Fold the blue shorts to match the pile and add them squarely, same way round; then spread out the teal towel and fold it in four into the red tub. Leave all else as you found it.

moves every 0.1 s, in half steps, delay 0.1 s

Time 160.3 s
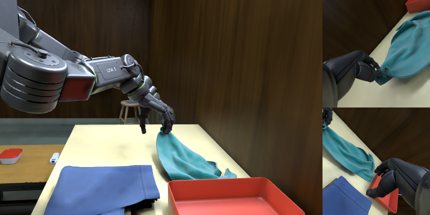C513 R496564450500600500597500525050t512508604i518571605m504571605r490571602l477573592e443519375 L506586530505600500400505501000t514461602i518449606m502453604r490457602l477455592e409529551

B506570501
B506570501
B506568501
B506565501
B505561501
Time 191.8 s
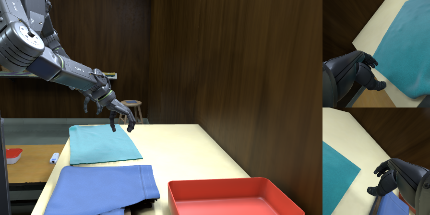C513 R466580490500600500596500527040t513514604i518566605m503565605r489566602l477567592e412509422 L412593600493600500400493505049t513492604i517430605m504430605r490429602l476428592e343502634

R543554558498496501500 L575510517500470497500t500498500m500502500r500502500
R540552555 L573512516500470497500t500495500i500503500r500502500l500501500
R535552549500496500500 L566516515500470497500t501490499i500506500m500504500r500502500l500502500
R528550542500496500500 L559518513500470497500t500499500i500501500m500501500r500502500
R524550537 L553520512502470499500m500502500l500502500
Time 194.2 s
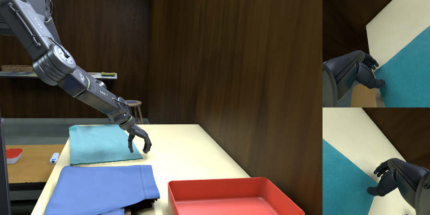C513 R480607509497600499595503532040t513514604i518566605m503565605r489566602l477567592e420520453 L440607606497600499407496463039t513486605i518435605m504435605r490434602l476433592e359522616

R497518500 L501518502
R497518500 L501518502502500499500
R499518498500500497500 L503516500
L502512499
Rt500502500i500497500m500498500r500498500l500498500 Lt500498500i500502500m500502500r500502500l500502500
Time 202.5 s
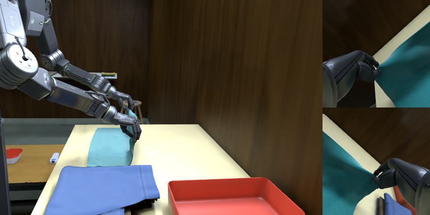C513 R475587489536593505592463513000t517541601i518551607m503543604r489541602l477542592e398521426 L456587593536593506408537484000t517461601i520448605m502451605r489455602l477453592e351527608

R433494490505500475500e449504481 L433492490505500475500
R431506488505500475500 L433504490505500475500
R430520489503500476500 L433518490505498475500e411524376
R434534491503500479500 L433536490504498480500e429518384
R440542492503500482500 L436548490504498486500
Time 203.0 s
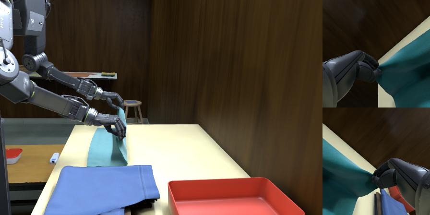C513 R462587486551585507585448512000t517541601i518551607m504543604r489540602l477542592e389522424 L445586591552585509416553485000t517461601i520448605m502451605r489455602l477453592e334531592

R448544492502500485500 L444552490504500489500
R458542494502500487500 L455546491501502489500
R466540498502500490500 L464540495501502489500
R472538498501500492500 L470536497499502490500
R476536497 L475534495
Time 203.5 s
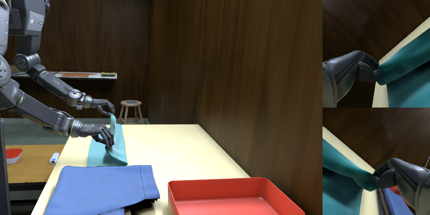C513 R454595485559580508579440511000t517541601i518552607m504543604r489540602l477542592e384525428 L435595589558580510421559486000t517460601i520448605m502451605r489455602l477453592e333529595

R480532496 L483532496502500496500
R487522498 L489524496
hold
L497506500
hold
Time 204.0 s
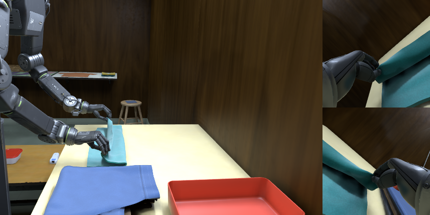C513 R451600485561579508578439511000t517541601i518552607m504543604r489540602l477542592e383527430 L433600588560579511422561487000t517460601i520448605m502451605r489455602l477453592e335530596

L498500501
hold
hold
R500500500502500499500
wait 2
R500500500
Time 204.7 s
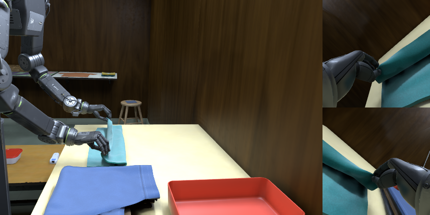C513 R451600485561579509578438510000t517541601i518552607m504543604r489540602l477542592e383527430 L433600589560579511422561487000t517460601i520448605m502451605r489455602l477453592e335530596

hold
L499498498499500498500
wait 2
L498500501
R496502498 L497504500
R489510496498498504500 L492510499501500504500
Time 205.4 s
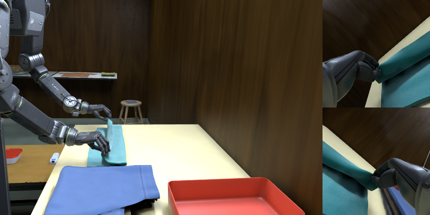C513 R451600485561579509578438510000t517541601i518552607m504543604r489540602l477542592e383527431 L433600589561579510422562486000t517460601i520448605m502451605r489455602l477453592e335530597

R480518496498498507500 L487518498499502508500
R478524496498498510500 L482524497499502511500
R476526497498500513500 L482526497498502513500
R479526497498500515500 L485524498498502515500
R480524499499502517500 L486524496496502517500
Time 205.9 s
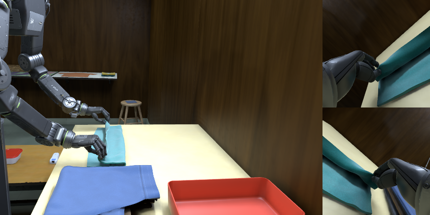C513 R447605484556583508582444512000t517541601i518552607m504543604r489540602l477542592e382527431 L430605588555583509418556487000t517460601i520448605m502451605r489455602l477453592e335530596

R482524497497502518500 L487524498497502518500e490504482
R485520498497502518500t501527482i498473488r500501500 L487520498497500518500t502473482i496522491
R487510498497500518500t499516491i498480492m499496497r500503500l500503500 L490510498497500518500t499483491i497516494m501507497r500499500l500499500
R489502499498500515500t496497500i499493497m499504500r500507500l500508500 L490502498498500515500t497503501i497505499m501500500r500494500l500494500
R490494498499500514500t496486503i501500498m499509501r500511501l499511500 L492496499498500513500t496512503i498500500m501497501r500493500
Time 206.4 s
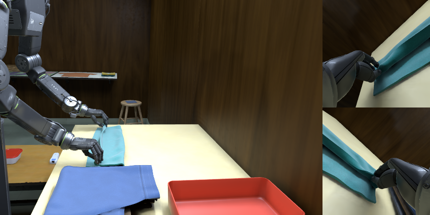C513 R444608484545589506588454512000t516540601i514552607m503544604r489543602l477544592e381527430 L428608588545589507412545486000t516462602i519448606m503450605r489453602l477452592e332530592

R492494499499500514500t496486503i503497498m500507501r500508500l500508500 L492494499498500513500t496514503i498499500m501496500r500493500l500494500
R493492498498500513500t495482503i502502499m501511501r501508500l500507500 L492494499498500513500t496516502i499496500m501494500r500494500l500494500e479506439
R493494498498500513500t497490501i501503500m500505500l500505500 L494490500498500510500t498509501i500497500m500497500r500497500l500496500e482504449
R493494498499500511500t499492500i500507500m500507500r500508500l500507500 L496490498499500508500t500506500i500495500m500495500r500494500l500494500e490496495
R494494500499500511500t500499500i500504500m500502500r500504500l500505500 L496492498499500511500t501501500i500497500m500498500r500497500l500496500e499490541
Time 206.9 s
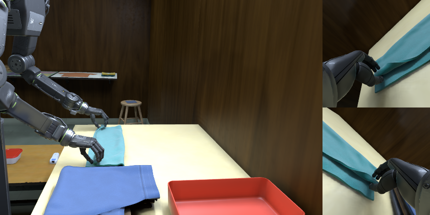C513 R442607483537593505592462512021t512521605i518554605m503556605r490554602l477556592e381525427 L426607587538592506409538485022t512479605i518445606m504444605r489445602l477443592e329531584

R493494501499500511500t501496500i499507500m500506500r500507500l500507500 L493496501499500514500t501504500i500494500m500494500r500493500l500493500e505486567
R493496501498500513500t501498500i500504500m500503500r500504500 L490500501498500515500t500501500i500497500m500497500r500497500l500497500
R493496501498500513500t501494500i500507500m500507500r500507500l500507500 L489500499498500515500t500506500i500493500m500493500r500493500l500493500
R494496500499500514500t500497500i500503500m500502500r500503500l500503500 L490498498498500513500t500502500i500498500m500498500r500498500l500498500
R493496498499500514500t500493500i500507500m500507500r500507500l500506500 L492496497498500513500t500507500i500493500m500493500r500494500l500493500
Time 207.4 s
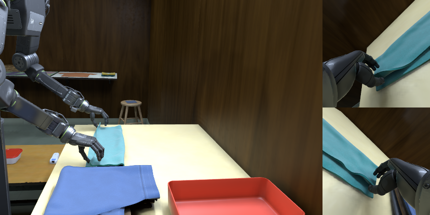C513 R441607483529596504595470513034t513516604i518563605m503563605r490563602l477565592e382524425 L425606587529596505406530485034t513483605i518437606m504437605r489437602l476435592e330529595

R495496497499500511500 L493498498498500513500r500495500
R494498500 L494498500
hold
hold
Lt500501500
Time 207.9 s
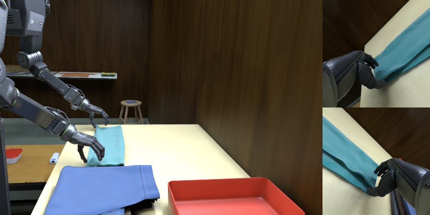C513 R440606483525597503596475513044t512512604i518568605m503568605r490568602l477569592e382523424 L424606587524597504404524484043t512488605i518433606m503432605r489432602l476430592e332527601

hold
Rt500499500l500501500
R494496500 L492498499
R487492498i500501500m500501500r500501500 L484494500t500501500i500499500m500499500r500499500l500499500
R485486498t500499500l500501500 L480486499
R483478496t500498500i500502500r500502500 L482478497500502500500t500501500
R492466494498490504500m500501500l500501500e511474470 L491464492500510503500t500502500i500498500m500499500r500499500l501499500
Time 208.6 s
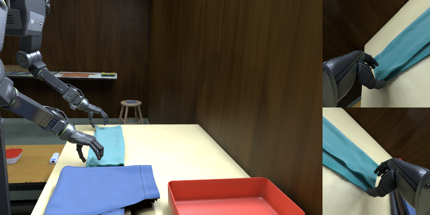C513 R438605483524597503596475513045t512511604i518568605m503569605r490569602l477571592e381523423 L422605587524597504404524485045t512489605i518432606m503432605r489431602l476430592e329526601

R499452490498478507500m500501500l500501500e525458452 L498450489500520506500m500499500r500498500l501498500
R507436483498468510500t500498500i500501500m500502500r500501500l500502500e538440437 L507434483499528508500t500502500i500498500m500498500
R510426478498464513500i500501500r500501500e542426429 L510426475499534511500
R513420470498460510500t500498500i500502500m500502500r500502500e542414429 L514428464501538513500
R515420463498458507500l500501500 L513434454501544510500
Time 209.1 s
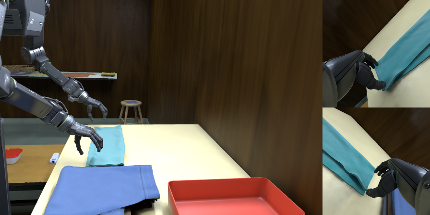C513 R439594480519598505594481528050t512508604i518570605m503570605r490570602l477573592e388511411 L422594584520598501402520499049t512491605i518430606m503430605r489429602l477427592e335518617

R522420455498456504500t500498500i500502500m500502500r500502500 L518440442502546509500
R525420446498456501500 L523444429501548507500
R530420440498456501500i500502500m500502500r500502500l500501500 L530446416501550507500
R533420434498456501500t500499500 L534450405501550507500
R536424432500454503500t500498500r500502500l500502499 L539452395502550506500
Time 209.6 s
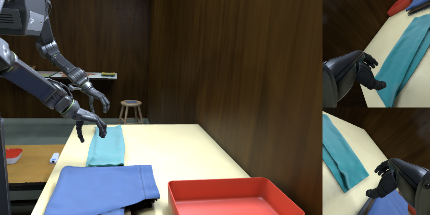C513 R443579471514599508582484555054t512506604i518573605m503573605r490573602l477574592e394491400 L426583571514599497405514529049t512492605i518430606m503429605r489429602l477427592e349513626

R536426432500456503500m500501500 L539456389502550506500
R531438441500462503500t500498500i500502500m500502500l500502499 L534462402502544506500
R523452456500472500500r500501500 L527472421501534504500
R516464467500478500500 L520480440500526503500
R513472475500482500500 L516484452500522503500
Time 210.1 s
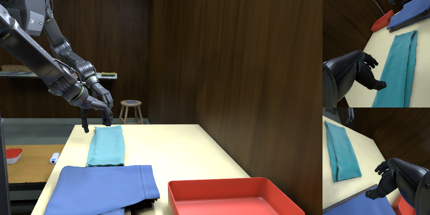C513 R450567460510599511565485575058t512504605i518575605m503575605r490575602l477574592e397475395 L433576552509600496417510555049t512492605i518430606m503429605r489429602l477427592e366515624

R511474480500482500500 L514486456500520503500
R514470477502482499500t500499500m500501500r500501500l499504499 L518486450500522503500e561500482
R518468471500476500500e520456501 L523486438500528503500
R516464467498470501500i500501500r500501500e513462499 L527486424501534504500
R515466466497466503500t500499500r500501500e504474499 L529488414503536503500
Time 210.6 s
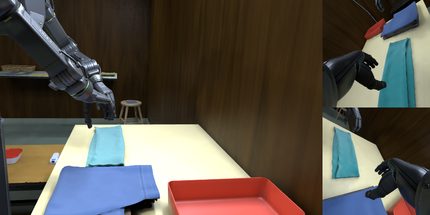C513 R453561455510599513554483583059t512504605i518575605m503576605r489576602l477577591e401466396 L437573542506600495427508568049t512492605i518430606m503429605r489429602l477427592e378515620

R514466467495464504500t500499500m500501500r500501500l500501500e500484500 L529488406503536503500
R515464468497464503500 L528488401504534502500
R515464471498466501500t500499500i500501500r500501500 L526488398504534502500
R515464474498466501500 L523490398504534502500
R513466475498466501500t500499500i500501500m500501500r500501500l500502499e507500505 L523490398504534502500
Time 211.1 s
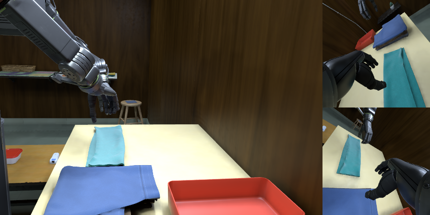C513 R456554449505599514533485593061t512503605i518576605m503577605r489577602l477577591e401464395 L443572523503600497445505584049t512492605i518430606m503429605r489429602l477427592e395516607

R516468478499464498500e511504506 L520490398501534502500
R513470481500464500500t500499500i500501500r500501500e515506508 L519492396503534500500
R512474484500464500500e518502508 L517492395501534502500
R509476486500466500500t500499500i500501500m500501500r500501500e522502510 L517494395503534500500
R508482491500466500500e523504512 L514494395504534502500
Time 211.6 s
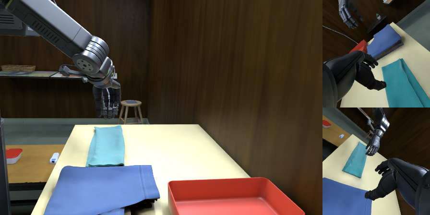C513 R459548444502599514509486599063t512502605i518577605m503577605r489578602l477577591e403464396 L447571502501600498466502594049t512492605i518430606m503429605r489429602l477427592e409513589

R506484495500468500500e530504513 L513494399503532500500
R503490500500476500500 L508494427503522500500
L501496459500512500500
L498496486
hold
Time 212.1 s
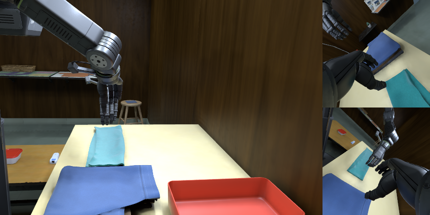C513 R460546443499599515492485599064t512501605i518578605m503578605r489578602l477577591e407465398 L450570486500600501482499598049t512492605i518430606m503429605r489429602l477427592e415510574

hold
hold
hold
hold
R496498501 L497500503
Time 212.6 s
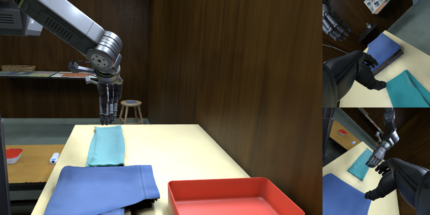C513 R460546443499599515492485599064t512501605i518578605m503578605r489578602l477577591e407465398 L450570486500600500482500598049t512492605i518430606m503429605r489429602l477427592e415510574

hold
hold
hold
hold
R498502501 L497502503
R498512501e504514502 L497512503e503512497
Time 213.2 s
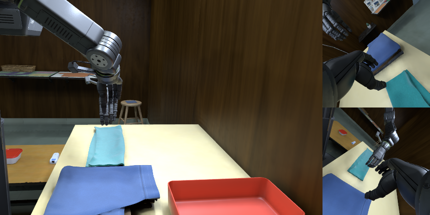C513 R460546443499599514492485599064t512501605i518578605m503578605r489578602l477577591e407465398 L450570486500600500482500598049t512492605i518430606m503429605r489429602l477427592e414510574

R497528503e504532502 L497528503e503528497
R497546503e504548502 L498548501e502546496
R497562503e508558503 L498562501e499558493
R498566501e508562503 L498566501e498562494
R498566501e507562505 L497566503e498562494
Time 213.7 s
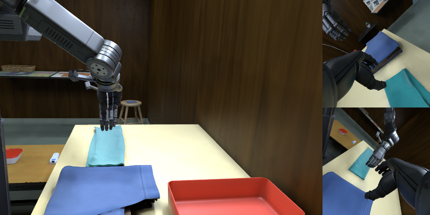C513 R460554443499599514492486599064t512501605i518578605m503578605r489578602l477577591e407473398 L450578487500600500482500598049t512492605i518430606m503429605r489429602l477427592e414518574

R497560503e504560502 L497560503e499558496
R497554503e504558502 L497556503e500556497
R497554503e503556500 L497554503e502556496
R496552501e501556502 L498554501e502556496
R497552503e501558502 L498552501e502556496
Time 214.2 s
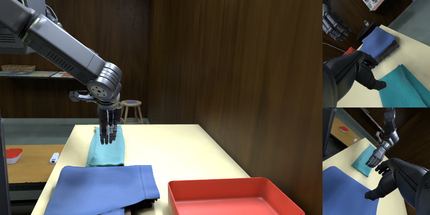C513 R460566443499599514492486599064t512501605i518578605m503578605r489578602l477577591e408484398 L450590487500600500482500598049t512492605i518430606m503429605r489429602l477427592e414530574

R498550501e501556502 L498552501e503554497
R498544501e499554498 L498544501e503552500
R498530501e497542500 L497530503e504540502
hold
hold
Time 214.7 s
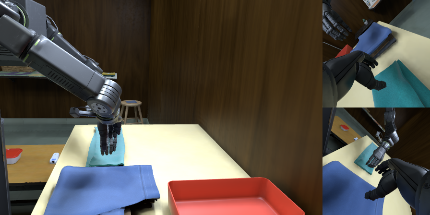C513 R460575443499599515492485599064t512501605i518578605m503578605r489578602l477577591e407494398 L450599487500600500482500598049t512492605i518430606m503429605r489429602l477427592e415539574

R496500501
hold
hold
hold
L497518497506500500500
L498536494508502501500
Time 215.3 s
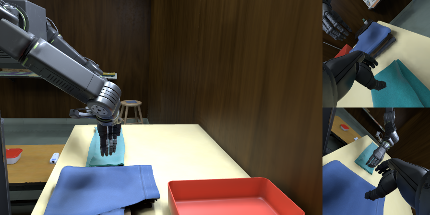C513 R460576443499599515492485599064t512501605i518578605m503578605r489578602l477577591e406494398 L450599487500600500482500598049t512492605i518430606m503429605r489429602l477427592e415539574

L498546491513502502500
L498546494513502502500
L497536497
L498530501
L498522501
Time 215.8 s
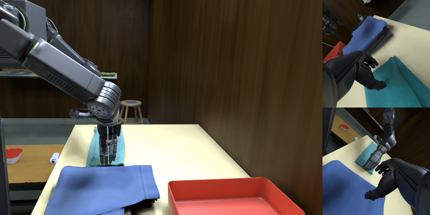C513 R460576443499599514492485599064t512501605i518578605m503578605r489578602l477577591e406494398 L450608485498600507484493598049t512492605i518430606m503429605r489429602l477427592e414540567

L498518501502500499500
L497514500
L498510501
hold
Lt500498500i500502500m500502500r500502500l500501500
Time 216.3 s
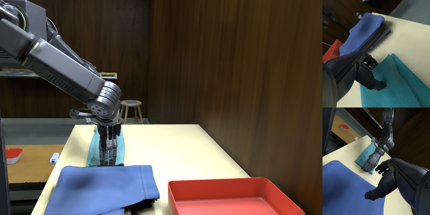C513 R460576443499599514492486599064t512501605i518578605m503578605r489578602l477577591e407494398 L450611485499600508484492598050t512492605i518430606m503430605r489429602l477427592e413541566

L498504504t501490499i500505499r500506500l500506500
L497504505t502478497i500511499m500506499
L497504508503500500500t503464490i500519497m500510498r500505500l500505499
Lt504460485i499521495m500514497r500505500l500505500
L495502507503500500500t503473489i499516496m500513498r500508500l500508500
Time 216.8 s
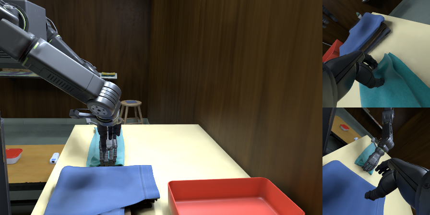C513 R460576443499599514492486599064t512501605i518578605m503578605r489578602l477577591e407494398 L450611486499600509483491598017t514470601i518443604m503437604r489435602l477434592e413541566

L497500505503500500500t501490496i500509498r500509500l500508500
Lt501498500i500505500m500502501r500505500l500504500
L498500507503500500500t499510504i500499501m500498501r500499500l500499500
L497500508503500500500t498518505i500495501m500495501r500496500l500496500
L497502508506500500500t498517505i500496501m500497501r500499500l500499500
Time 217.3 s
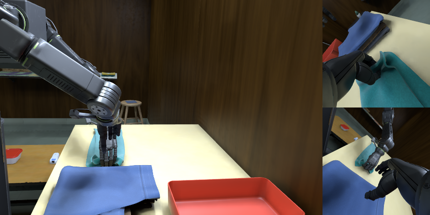C513 R460576443499599515492485599064t512501605i518578605m503578605r489578602l477577591e407494398 L450611487498599510484490598009t514466601i517445604m503444604r489442602l477440592e413541566

L497500508t499515504
L497502508506500500500t500506502i500500501m500501501r500503500l500502500
L497502508506500500500t501497500i500501500m500501500r500505500l500505500
L497504508506500500500t502483495i500507498m500503499
L495504510t503470488i500515495m500507497
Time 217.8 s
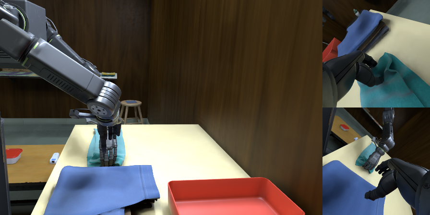C513 R460576443499599515492485599064t512501605i518578605m503578605r489578602l477577591e407494398 L450611488498599514484486598023t513478604i517442605m503442605r489444603l477442592e414540566

L497504508504500502500t505463480i500520493m500510497
L497502508t504471483m500509497r500502500l500502500
Li499517494l500502500
L497500508t504474484m501507498r500503500l500503500
L497502508i499519493m501508498r500503500l500503500
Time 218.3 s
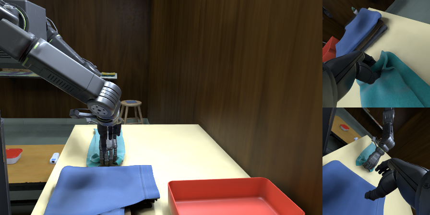C513 R460576443499599515492485599064t512501605i518578605m503578605r489578602l477577591e407494398 L449611489497599516484484597003t513463601i518447604m503447603r489447603l477446592e414540566

Lt505473483i499520492m501509497r500503500l500503500
Lr500503500
Ll500502500
Li503521492
Lt507473482m501509497
